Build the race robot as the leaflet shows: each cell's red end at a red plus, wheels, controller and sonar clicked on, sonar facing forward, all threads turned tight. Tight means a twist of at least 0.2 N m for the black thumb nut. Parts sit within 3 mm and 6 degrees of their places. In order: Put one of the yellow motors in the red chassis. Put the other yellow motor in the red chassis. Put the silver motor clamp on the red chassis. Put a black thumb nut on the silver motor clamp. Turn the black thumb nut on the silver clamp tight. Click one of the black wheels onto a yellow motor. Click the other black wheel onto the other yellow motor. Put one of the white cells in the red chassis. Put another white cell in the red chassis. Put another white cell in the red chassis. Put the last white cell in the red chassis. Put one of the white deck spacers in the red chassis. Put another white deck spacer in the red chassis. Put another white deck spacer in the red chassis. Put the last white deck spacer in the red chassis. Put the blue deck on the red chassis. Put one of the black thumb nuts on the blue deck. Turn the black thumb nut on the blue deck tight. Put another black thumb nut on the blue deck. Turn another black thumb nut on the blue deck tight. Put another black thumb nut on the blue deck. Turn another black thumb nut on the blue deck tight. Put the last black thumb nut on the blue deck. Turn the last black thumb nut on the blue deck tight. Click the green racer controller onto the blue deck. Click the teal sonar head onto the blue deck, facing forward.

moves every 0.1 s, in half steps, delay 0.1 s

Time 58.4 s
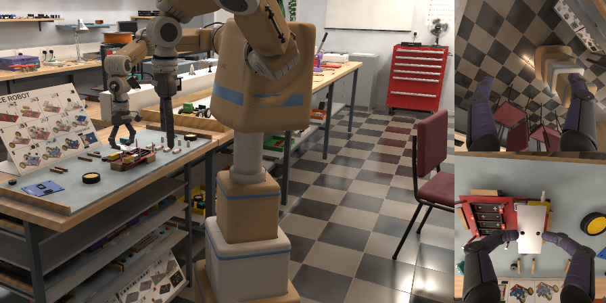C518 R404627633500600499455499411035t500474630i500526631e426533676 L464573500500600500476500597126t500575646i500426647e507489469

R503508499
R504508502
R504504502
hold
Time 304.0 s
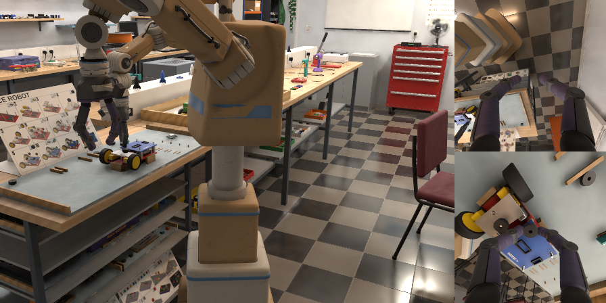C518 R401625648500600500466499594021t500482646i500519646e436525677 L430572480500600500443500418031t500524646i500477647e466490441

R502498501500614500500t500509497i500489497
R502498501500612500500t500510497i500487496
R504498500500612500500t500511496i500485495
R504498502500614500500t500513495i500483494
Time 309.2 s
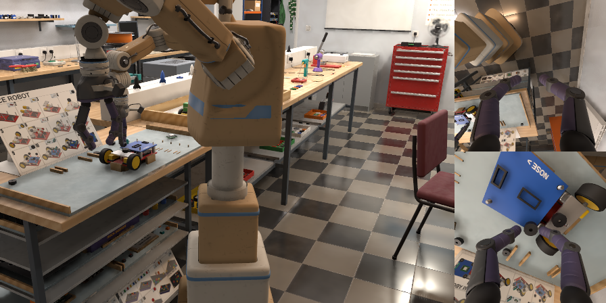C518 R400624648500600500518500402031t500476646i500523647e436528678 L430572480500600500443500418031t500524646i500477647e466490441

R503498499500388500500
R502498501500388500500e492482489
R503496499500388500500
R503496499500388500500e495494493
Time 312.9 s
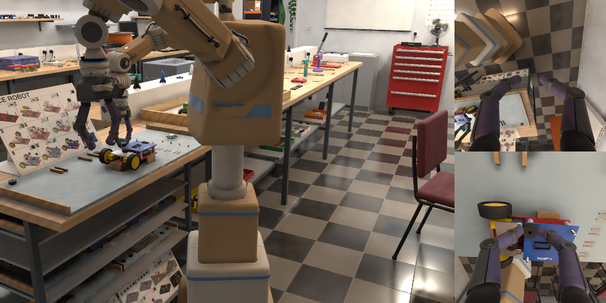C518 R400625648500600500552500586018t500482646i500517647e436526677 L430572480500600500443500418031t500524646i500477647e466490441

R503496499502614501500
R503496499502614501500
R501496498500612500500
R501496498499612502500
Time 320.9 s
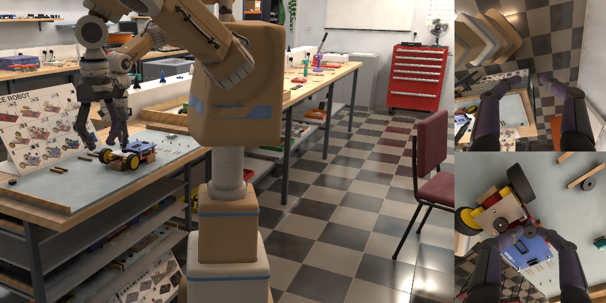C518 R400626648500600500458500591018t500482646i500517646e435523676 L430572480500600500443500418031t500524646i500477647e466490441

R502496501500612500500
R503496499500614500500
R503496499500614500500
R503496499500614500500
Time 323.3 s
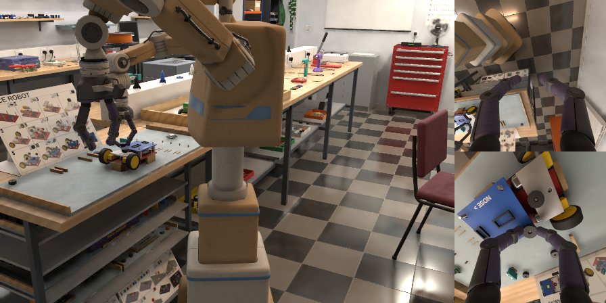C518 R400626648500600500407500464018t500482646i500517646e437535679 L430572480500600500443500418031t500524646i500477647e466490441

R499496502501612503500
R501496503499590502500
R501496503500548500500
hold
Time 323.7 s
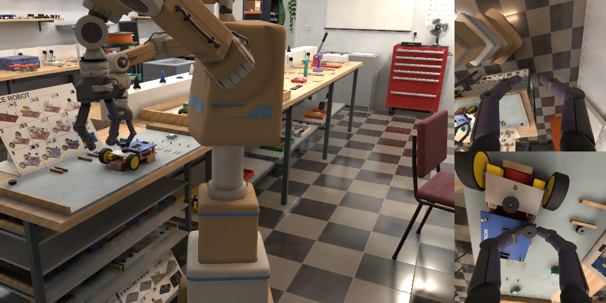C518 R400626648500600500405500532018t500481646i500516646e438536679 L430572480500600500443500418031t500524646i500477647e466490441

R502494501
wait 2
Rt500508498i500491497
Rt500501500i500499500
Rt500498500i500502500
Rt500496500i500504500
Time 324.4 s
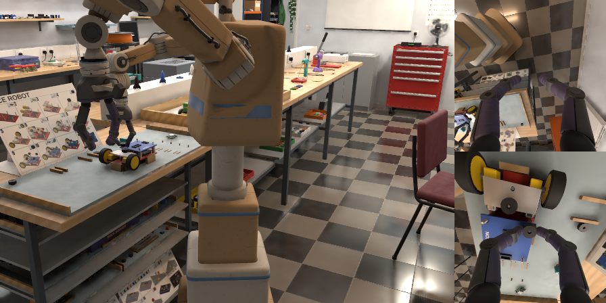C518 R400626648500600500406500534020t500481647i500517647e438536679 L430572480500600500443500418031t500524646i500477647e466490441

Rt500496499i500506500
Rt500496499
R503498499t500499499
hold
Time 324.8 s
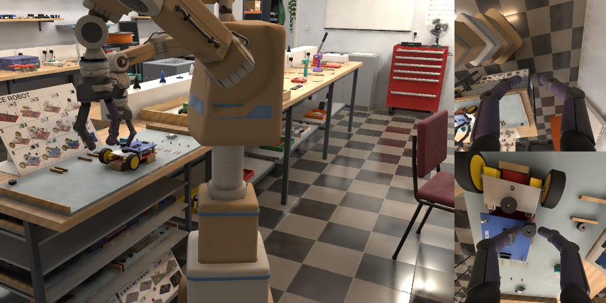C518 R400625648500600500406500533029t500476646i500522647e438536679 L430572480500600500443500418031t500524646i500477647e466490441

R503496499t500501500
R503494499
R503492499499476502500
R503494499499434502500e495474497
R503496499500402500500
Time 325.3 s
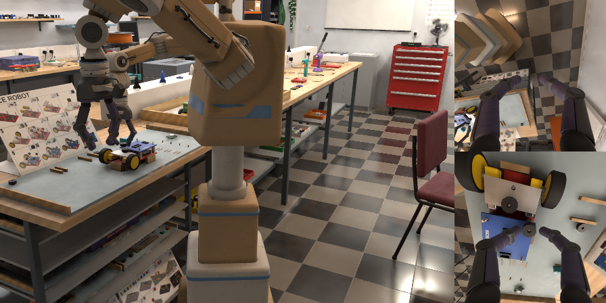C518 R400625648500600500404500528031t500476646i500523647e438536680 L430572480500600500443500418031t500524646i500477647e466490441

R503496499500388500500
R503496499500388500500
R502496501500386500500e490486493
R502498501500386500500
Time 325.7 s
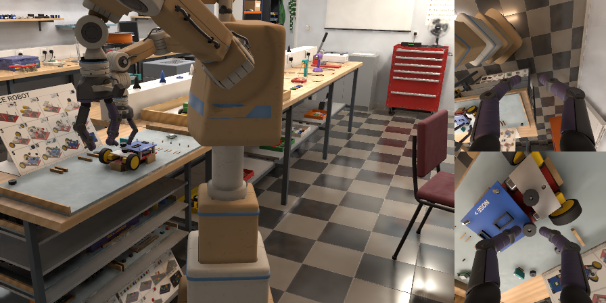C518 R400625648500600500410500456031t500476646i500523647e437532679 L430572480500600500443500418031t500524646i500477647e466490441

R503498499500386500500
R503496499502388501500
R503496499502386501500
R503498499500386500500
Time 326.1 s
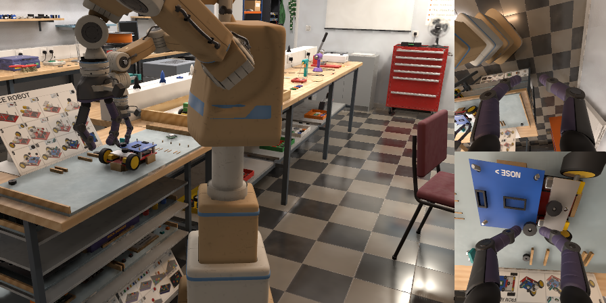C518 R400625648500600500468500405031t500476646i500523647e437529678 L430572480500600500443500418031t500524646i500477647e466490441

R503498499500386500500
R502496501500388500500
R503496499500386500500e492482489
R503498499500386500500
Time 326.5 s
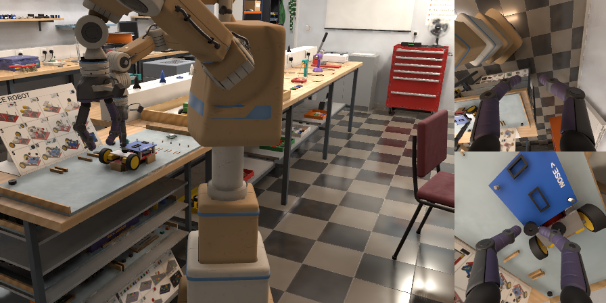C518 R400625648500600500546500411031t500476646i500523647e436528678 L430572480500600500443500418031t500524646i500477647e466490441

R503496499502386501500
R502496501502388501500
R503496499500386500500
R503498499500386500500e497506496
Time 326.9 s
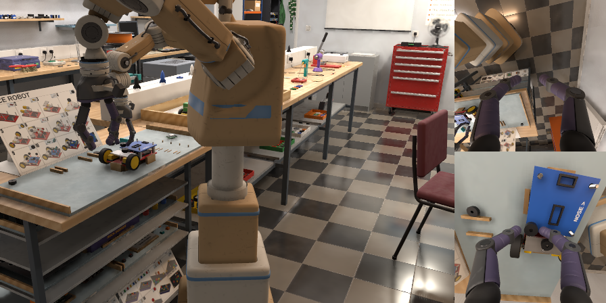C518 R400625648500600500596500472031t500476646i500523647e435524677 L430572480500600500443500418031t500524646i500477647e466490441

R503498499500388500500
R502498501500388500500e498506499
R502496501500388500500
R503498499500386500500
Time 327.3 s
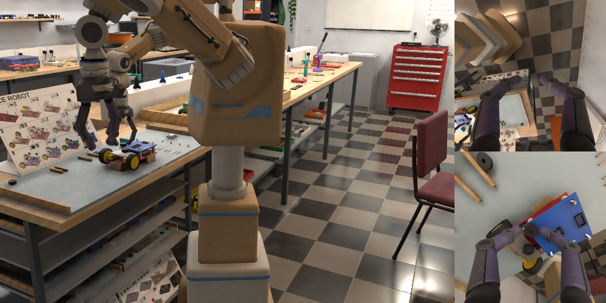C518 R400625648500600500587500549031t500476646i500523647e435525677 L430572480500600500443500418031t500524646i500477647e466490441

R503498499500386500500e498504499
R503496499500386500500
R504496502500386500500e501504503
R503496499500388500500
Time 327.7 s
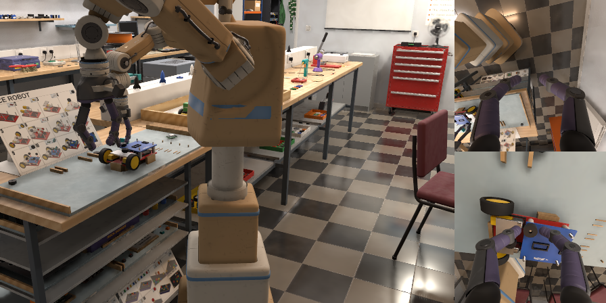C518 R400625648500600500525500597031t500476646i500523647e435525676 L430572480500600500443500418031t500524646i500477647e466490441

R503498499500388500500
R501500498500410500500
R502504501500452500500
R502504501
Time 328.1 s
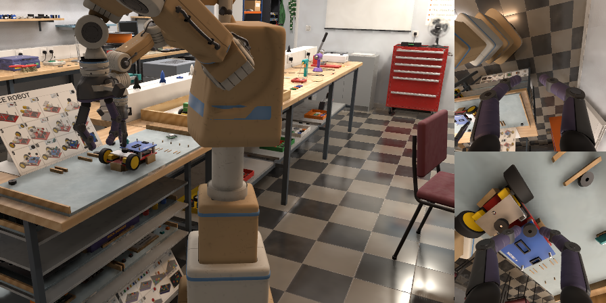C518 R400625648500600500453500588031t500476646i500523647e435523676 L430572480500600500443500418031t500524646i500477647e466490441

hold
hold
hold
Rt500505500i500495500
hold
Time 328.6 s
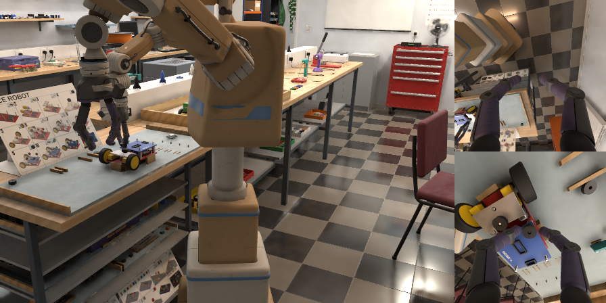C518 R400626648500600500448500585031t500476646i500523647e435524676 L430572480500600500443500418031t500524646i500477647e466490441

Rt500505500i500495500
Rt500500501i500494500
Rt500499500i500495500
Rt500503499i500497499
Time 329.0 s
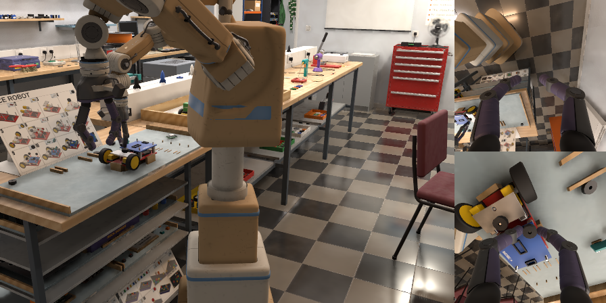C518 R400626648500600500448500585022t500479647i500517647e435524676 L430572480500600500443500418031t500524646i500477647e466490441

Rt500509497i500490496
Rt500514495i500484493
R503498499500524500500t500515495i500481492
R503496499499566502500i500481492
R502496501499600502500t500514495
R502496501500610500500
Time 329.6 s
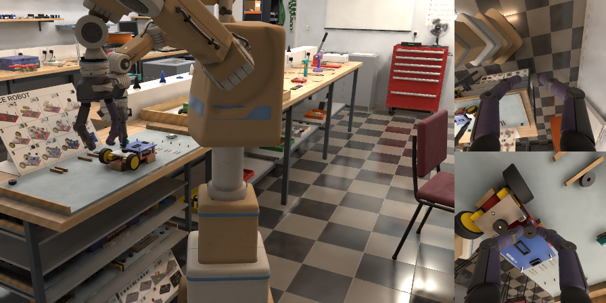C518 R400626648500600500466500594018t500482646i500517647e435525676 L430572480500600500443500418031t500524646i500477647e466490441

R503496499500612500500
R503496499500614500500
R503496499500616500500
R501498498500616500500
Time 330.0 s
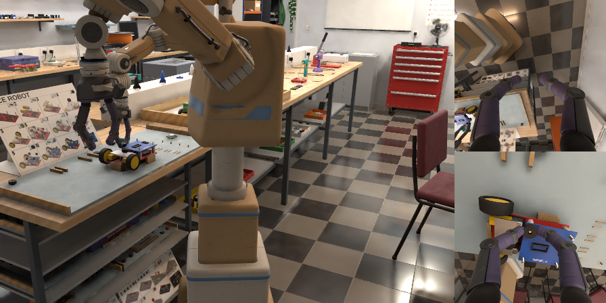C518 R400626648500600500542500591018t500482646i500517647e436528678 L430572480500600500443500418031t500524646i500477647e466490441

R501496498500612500500
R501496498500612500500e501506498
R501496498500612500500
R501496498502616501500
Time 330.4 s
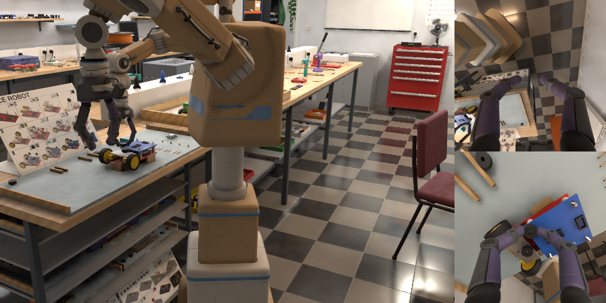C518 R400626648500600500594500533018t500483646i500517647e437531679 L430572480500600500443500418031t500524646i500477647e466490441

R501496498502616501500
R501496498499614502500
R501496498499614502500
R499496497500612500500
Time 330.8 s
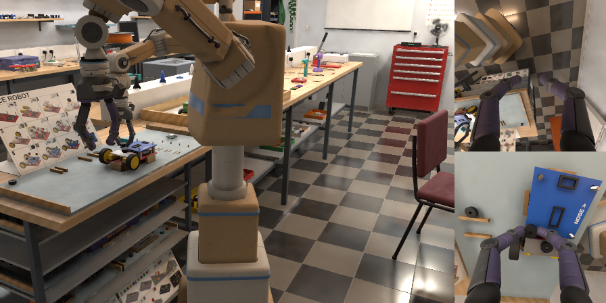C518 R400626648500600500589500454018t500483646i500518647e437534679 L430572480500600500443500418031t500524646i500477647e466490441

R499496497500612500500e497502496
R499496497499614502500e494492495
R498496499499612502500
R498496499500614500500t500512495i500479491e497500496
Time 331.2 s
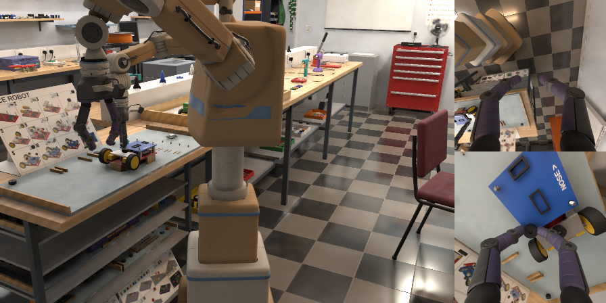C518 R401626648500600500530500405018t500483646i500518647e438534679 L430572480500600500443500418031t500524646i500477647e466490441

R498496499500614500500e494498495
R498496499502614501500
R498496499501616503500e496500495
R499496502499612502500e498496499
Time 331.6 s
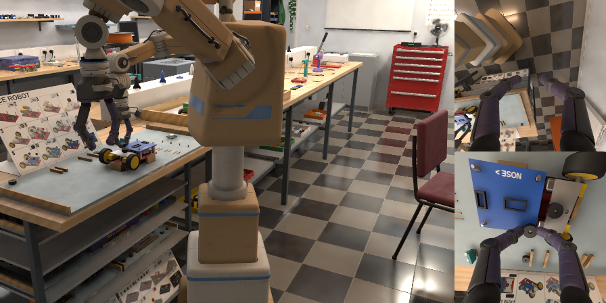C518 R400626648500600500452500412018t500482646i500517647e437534679 L430572480500600500443500418031t500524646i500477647e466490441

R499496502499612502500
R499496502500616500500
R501496503500616500500e496498495
R501496503500612500500
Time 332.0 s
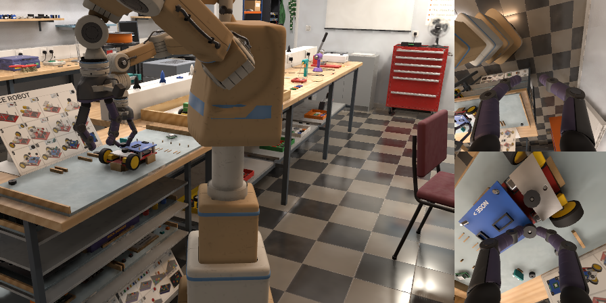C518 R400626648500600500404500474018t500482646i500516646e437535679 L430572480500600500443500418031t500524646i500477647e466490441

R501496503501588503500
R501496503501548503500
R502496501500514500500i500482492
R502496501500502500500
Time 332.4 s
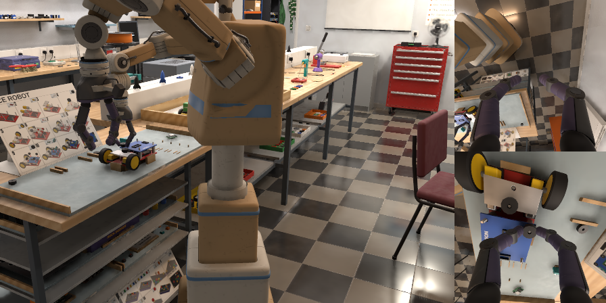C518 R400626648500600500405500532018t500481646i500516646e438535679 L430572480500600500443500418031t500524646i500477647e466490441

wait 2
Rt500507498i500490497
Rt500499500i500499500
Rt500498500i500502500
Rt500496500i500504500
Rt500496500i500505500
